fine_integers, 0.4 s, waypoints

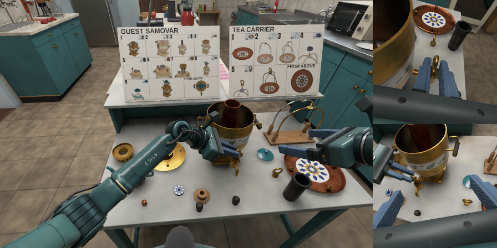R 417 -306 1024, 73 36 -59, 45 -89 1, 110. L 487 -171 907, 4 -87 -50, -100 -5 0, 14. Base. Camera 115 -3 1345, 76 -2 -65, -3 -100 0
41727,-30568,102413,-25588,-6080,-13100,10972,48727,-17059,90742,16300,-15497,9423,1388,0,0,0

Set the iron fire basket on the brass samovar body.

38357,-38617,90029,-27399,-3456,-12915,10200,46795,-7554,97174,17588,-13913,10180,1388,-20,9,-1
